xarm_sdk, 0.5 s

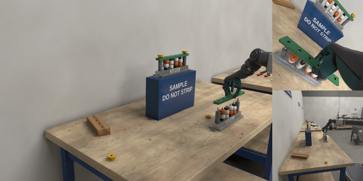R 689 -199 146, 0 0 -100, 98 18 0, 23, tips 15 27 122, 20 66 123, 4 66 123, -13 65 120, -28 61 108. Base. Camera -78 921 526, 79 -55 -27, -58 -82 0
arm.set_servo_cartesian([688.5, -199.1, 146.1, 179.9, 0.1, 100.4])
arm.set_gripper_position(211)
arm.move_thumb(15.0, 27.5, 122.1)
arm.move_index(20.5, 65.8, 123.0)
arm.move_middle(4.0, 65.5, 123.1)
arm.move_ring(-13.0, 64.7, 119.9)
arm.move_little(-27.7, 60.9, 107.9)
base.move(0.0, 0.0, 0.0)

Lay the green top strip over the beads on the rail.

arm.set_servo_cartesian([687.6, -195.8, 141.1, 180.1, -0.2, 101.9])
arm.set_gripper_position(74)
arm.move_thumb(14.1, 43.6, 117.0)
arm.move_index(20.3, 56.8, 121.0)
arm.move_middle(4.3, 60.0, 121.6)
arm.move_ring(-12.3, 60.6, 118.9)
arm.move_little(-27.7, 61.6, 107.9)
base.move(0.0, -0.1, 0.0)
